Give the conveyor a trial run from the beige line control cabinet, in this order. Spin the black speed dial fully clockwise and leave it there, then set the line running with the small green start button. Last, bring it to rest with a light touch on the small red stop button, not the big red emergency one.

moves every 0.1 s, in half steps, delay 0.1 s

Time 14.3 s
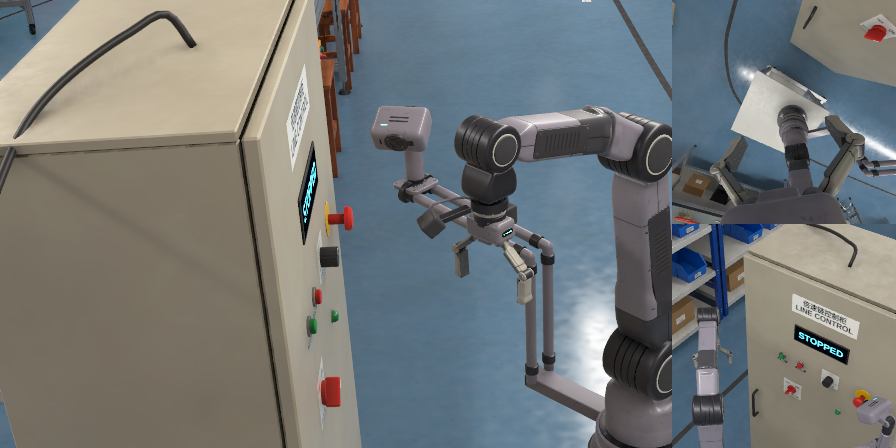C527 R533682559499600500436500577092

hold
R497504510499504503500
R493508526496508506496
R486514544495514510500
R481518556495520515496
R478522566494524519500
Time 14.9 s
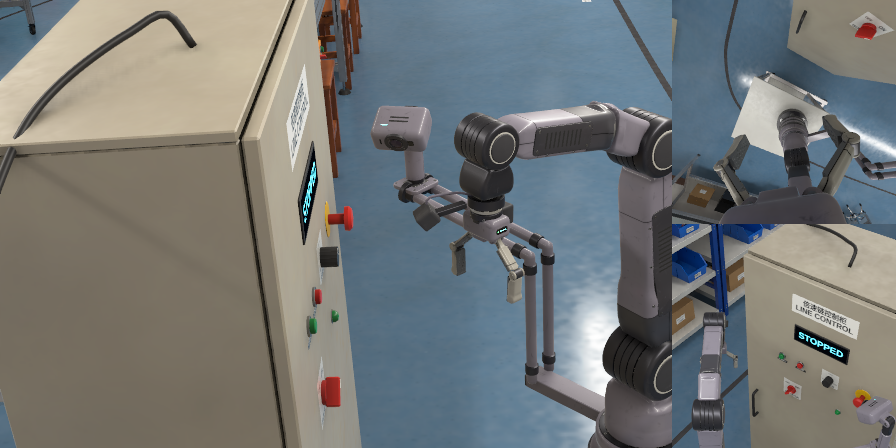C527 R531684565494600498442498581087

R475524576494526524497
R473524581495528526500
R470524580495528526496
R471524577497528527500
R471526577500528528495
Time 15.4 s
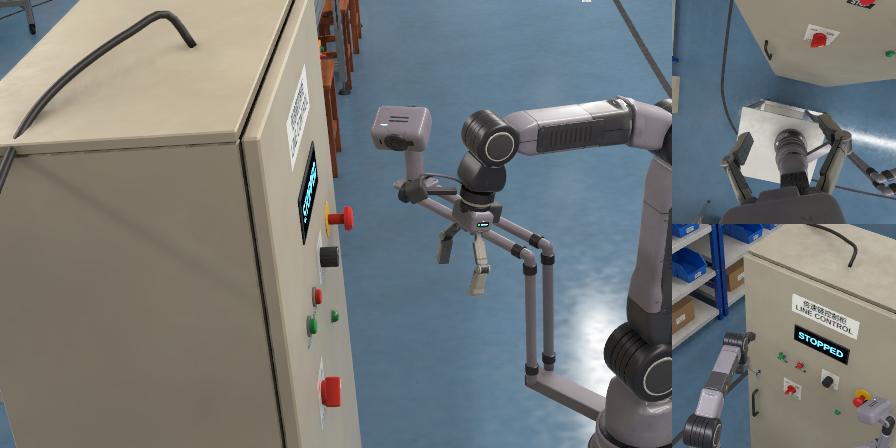C527 R524690585473596496464493593079

R469526578502526529500
R469524578502524529495
R471522575503522531500
R468524574506520532495
R467524572508518533500
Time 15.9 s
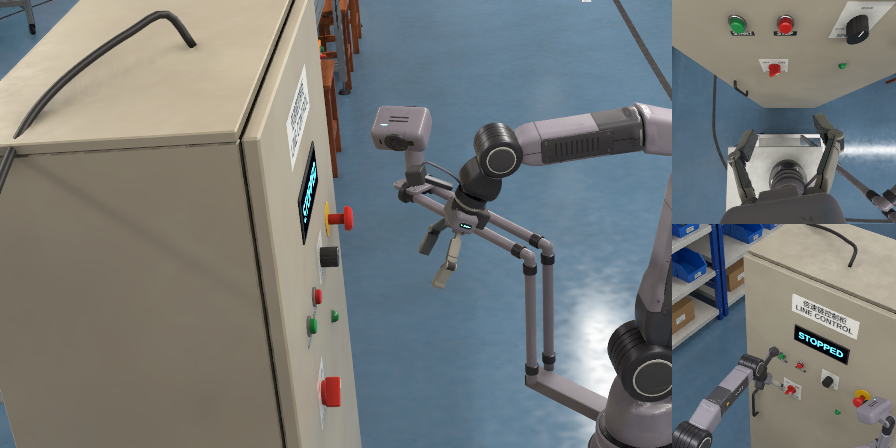C527 R516697605448585506488486598070

R467522570509516535494
R469520565510512537500
R467520561511510536494
R468520557513508536500
R468518551513504536500
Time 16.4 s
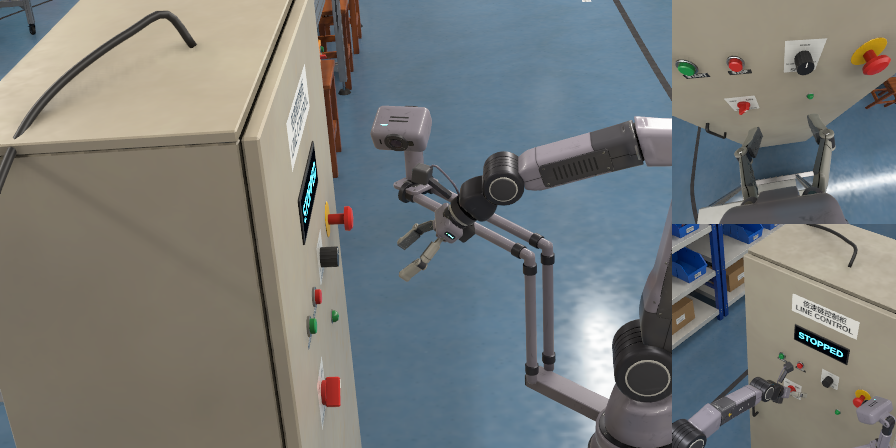C527 R508703622426564520506476597058

R469514544513502536500
R470512539513500536500
R473510531513498534500
R477508524510496533500
R482504515508496527500
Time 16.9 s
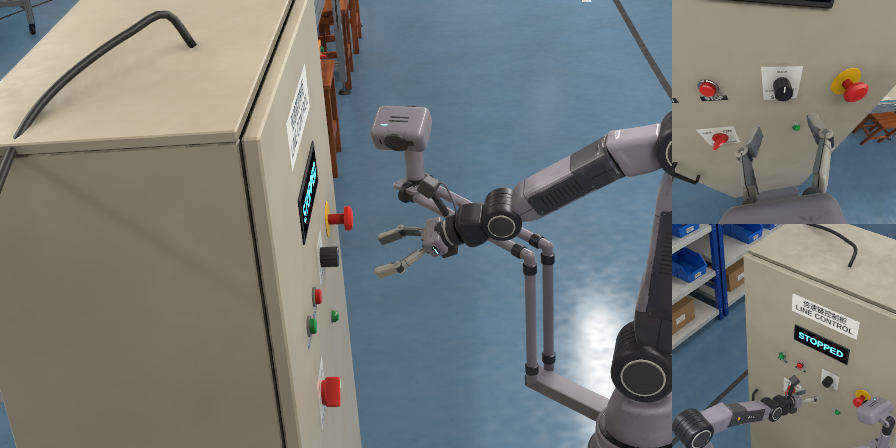C527 R500706632410536526515469594058

R486504507506496521500
R491502504506498515500
R494500502504498509500
hold
hold
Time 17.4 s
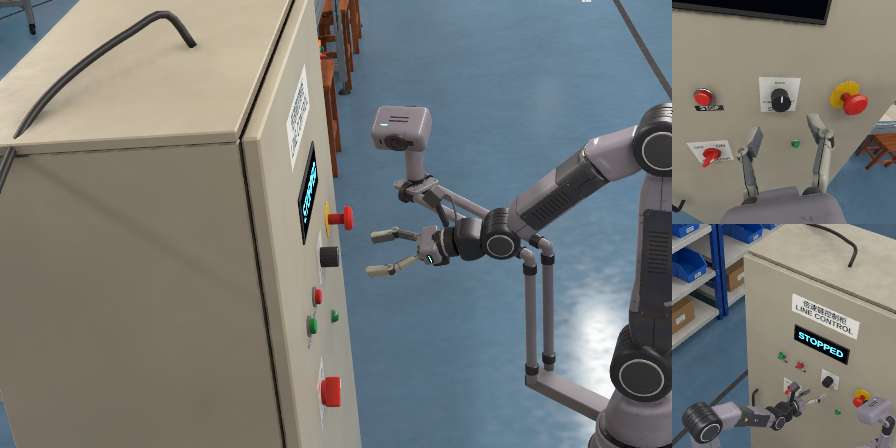C527 R498707634405521525517467593058

R498500501501500502496
R486502503503498507500
R472504506503494514494
R457504510505492519500
R449504511504490522497
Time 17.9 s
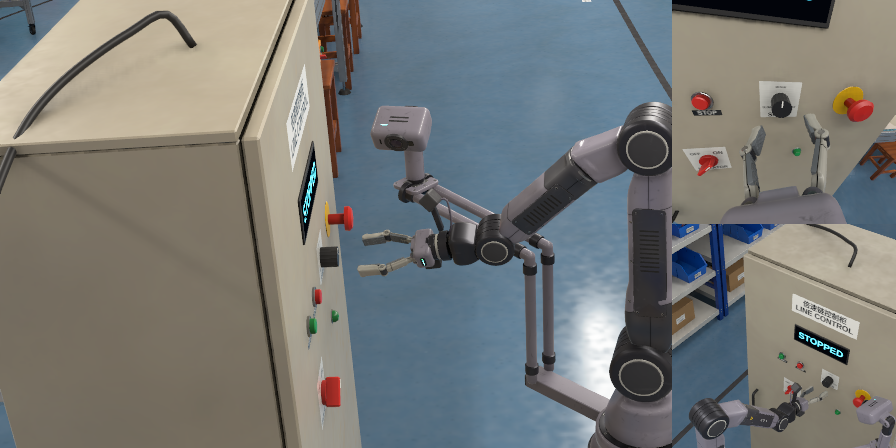C527 R494707635403514522516466593051

R450504508503490520500
R457504505504492516495
R467502504502494510500
R475500503500494504500
R486500503
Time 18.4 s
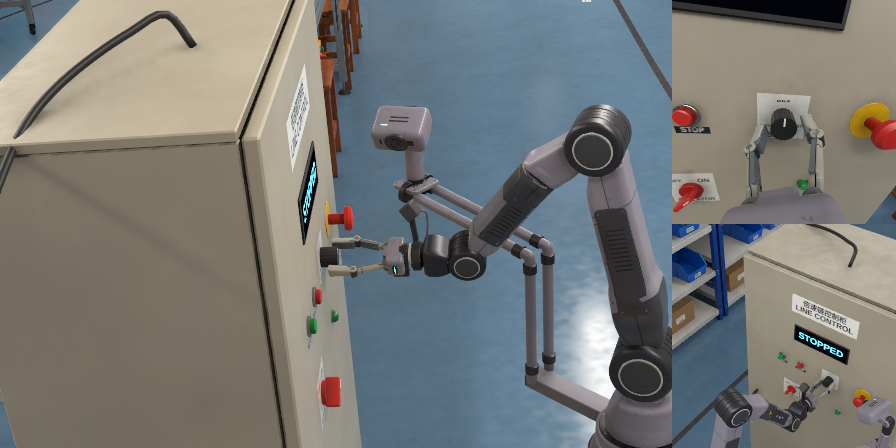C527 R482708637401500515514466593043

hold
hold
R500500500502500499484
hold
R500500500500500500500
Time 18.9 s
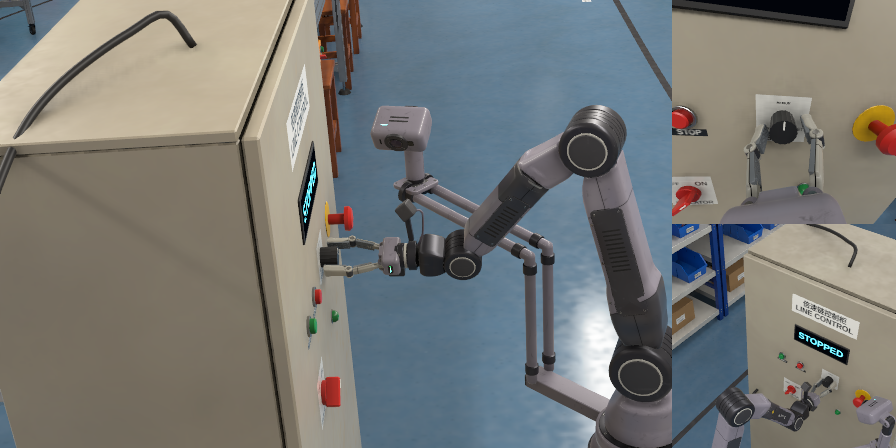C527 R481708637401500514513466593041

hold
hold
hold
R501500502496502500495
R501500502474502504500
R501500502445502508500
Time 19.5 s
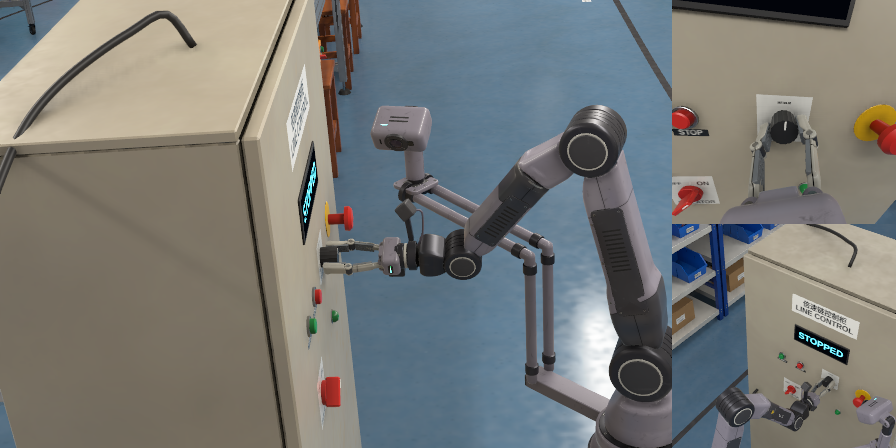C527 R481708637401500514513468594031

R501500502421502512500
R501500502407502514500
R501500502399502515500
R501500502399502515500
R501500502399502515500
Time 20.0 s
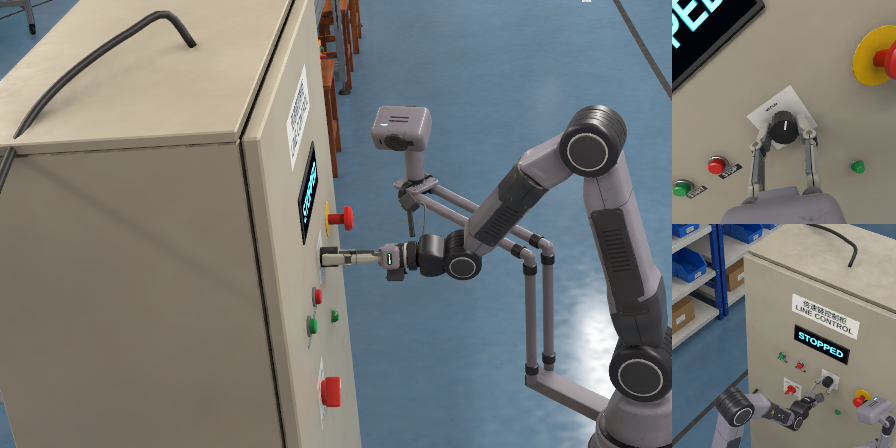C527 R481708636401500514513543589031

R501500502399502515500
R501500502399500515500
R501500502399500515500
R501500502397502515507
R501502502401502514506
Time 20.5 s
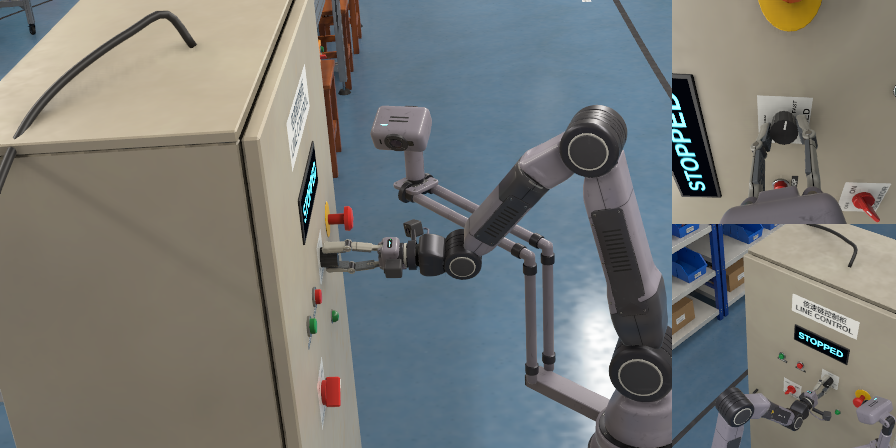C527 R481708636401500514503598521030

R501502502417500512500
R501502502438500511500
R501502502455500506500
R500500500472500504515
R500500500485502501500
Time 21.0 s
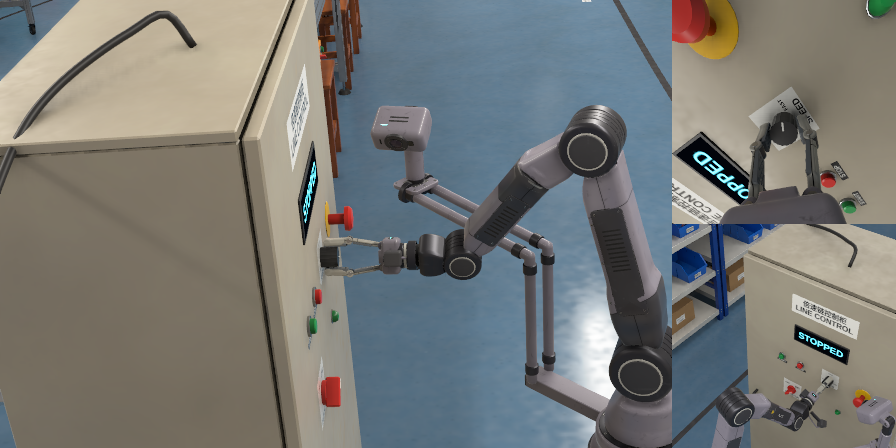C527 R481708637401500514495593464032

hold
R500500500498500501500
hold
hold
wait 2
R515498490
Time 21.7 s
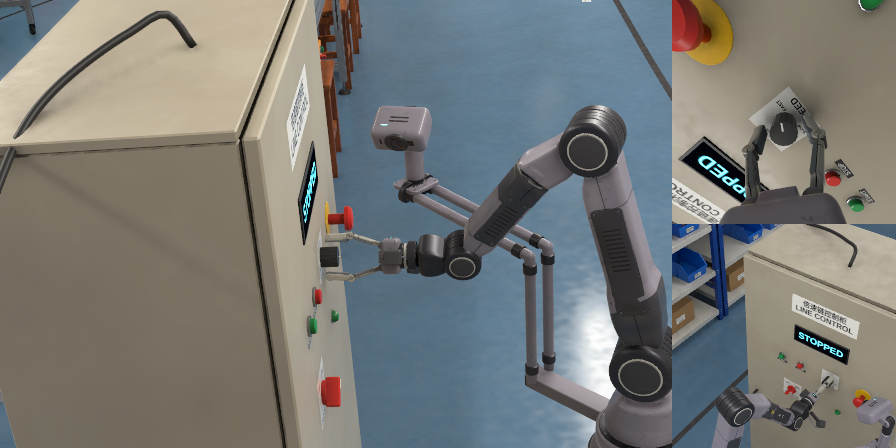C527 R481708637401500515494591460047

R528496477502500499500
R531494458510498498500
R526494445522496496500
R520496433530496495500
R511498426535496496460
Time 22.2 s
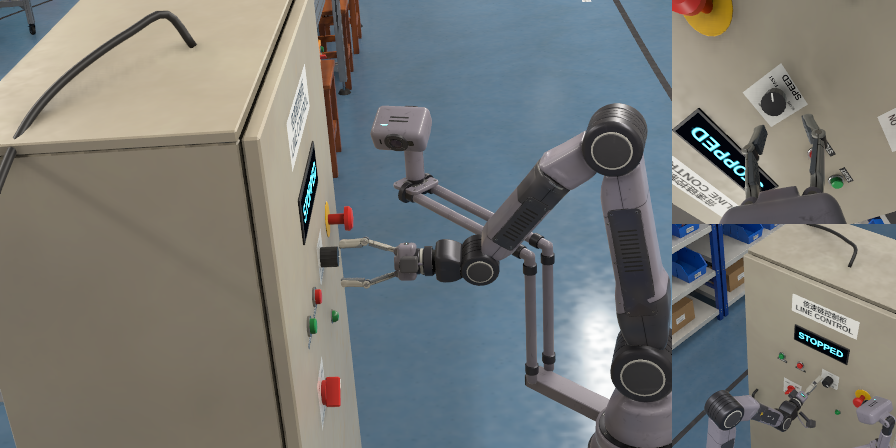C527 R487707627401500513496595470047

R503500422535494496460
R496502422537494497460
R494504421537494497460
R494504421537496497465
R492502422535498497500
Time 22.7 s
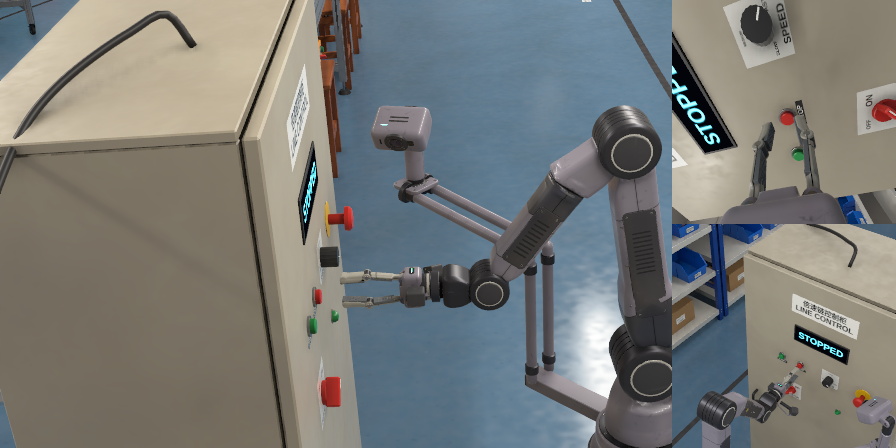C527 R487707607400500509500600502023

R490502423535498497500
R487502430533498496500
R485502442529500498500
R478502459521500499500
R473500474513500500500
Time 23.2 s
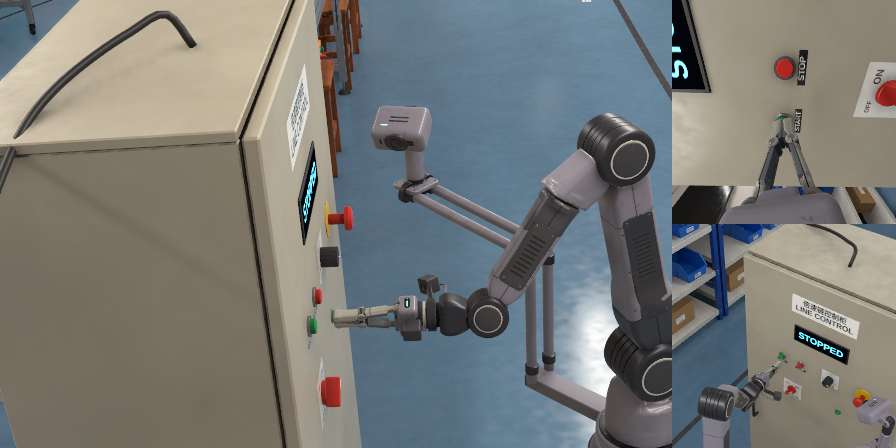C527 R484708589400500508502595530000

R474500488506498500500
R478500498
R482500503
R485500501
hold
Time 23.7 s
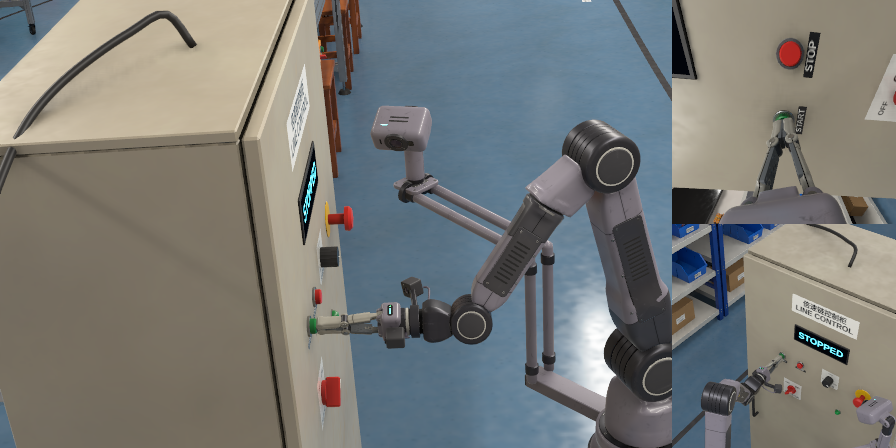C527 R478708587400500508502594534000

R496500500
hold
hold
hold
R513500506
R527500515
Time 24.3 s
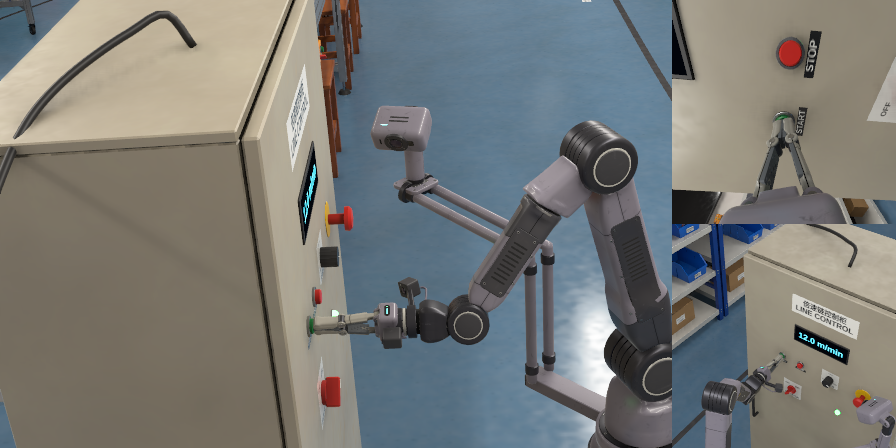C527 R478708587400500508502594534000

R536498538
R533498560
R521500573
R506502573
R489500557
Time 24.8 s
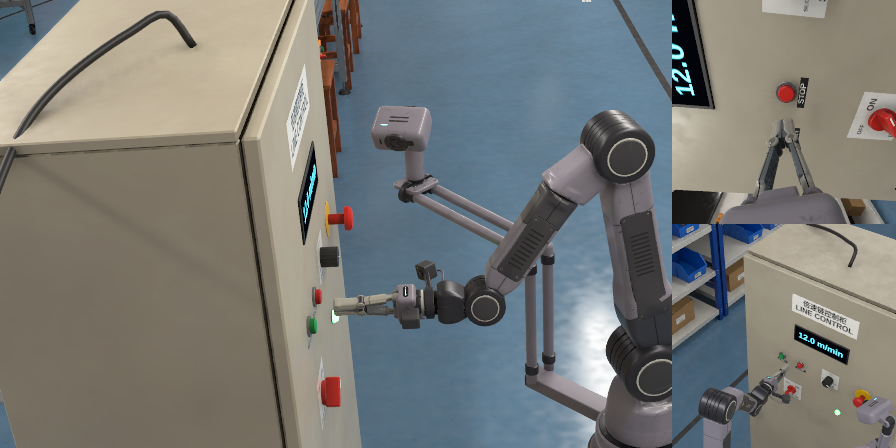C527 R485708600400500507502594534000

R480500537
R477500517
R481500505
R485500501
R489500500
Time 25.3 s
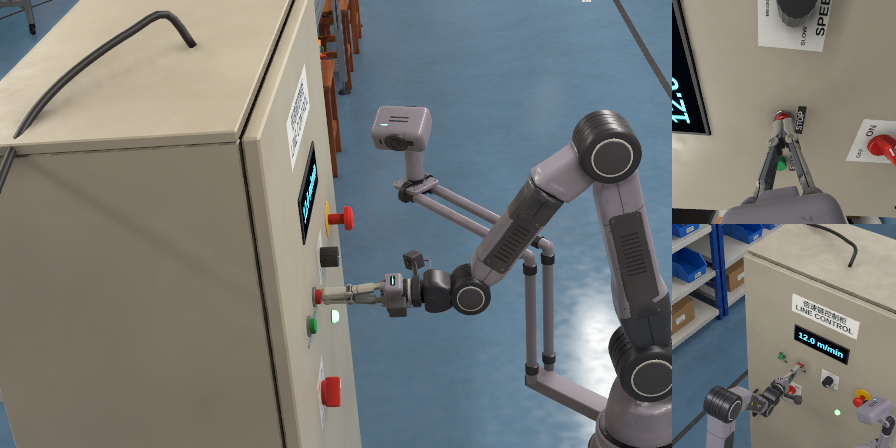C527 R480708607400500507502594534000

R492500501
hold
hold
hold
R510500498
R526500496501500497540
